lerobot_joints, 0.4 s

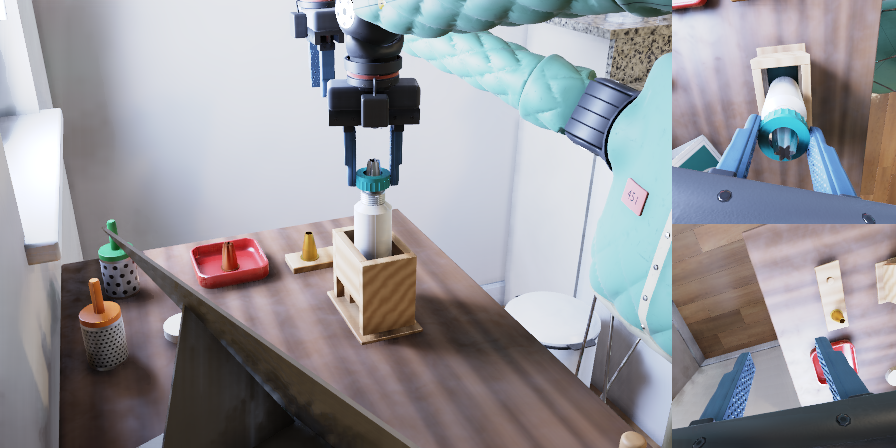R joints 116 55 -84 115 116 -107 63, 615 -252 261, 0 0 -100, -3 100 0, 58. L joints 139 29 -116 113 129 -77 146, 614 27 209, 0 0 -100, -97 23 0, 43. Torso joints 464. Camera 860 832 538, -21 -88 -43, -97 25 -2
{"right_j1.pos": 116.4, "right_j2.pos": 54.8, "right_j3.pos": -84.3, "right_j4.pos": 115.0, "right_j5.pos": 115.9, "right_j6.pos": -107.2, "right_j7.pos": 63.5, "right_grip.pos": 53, "left_j1.pos": 139.0, "left_j2.pos": 29.4, "left_j3.pos": -116.3, "left_j4.pos": 113.5, "left_j5.pos": 129.0, "left_j6.pos": -76.7, "left_j7.pos": 146.0, "left_grip.pos": 39, "t1.pos": 464.5}

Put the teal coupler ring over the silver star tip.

{"right_j1.pos": 116.4, "right_j2.pos": 54.9, "right_j3.pos": -84.3, "right_j4.pos": 115.0, "right_j5.pos": 115.9, "right_j6.pos": -107.2, "right_j7.pos": 63.4, "right_grip.pos": 53, "left_j1.pos": 138.9, "left_j2.pos": 29.4, "left_j3.pos": -116.6, "left_j4.pos": 113.7, "left_j5.pos": 128.7, "left_j6.pos": -76.2, "left_j7.pos": 147.0, "left_grip.pos": 30, "t1.pos": 464.5}
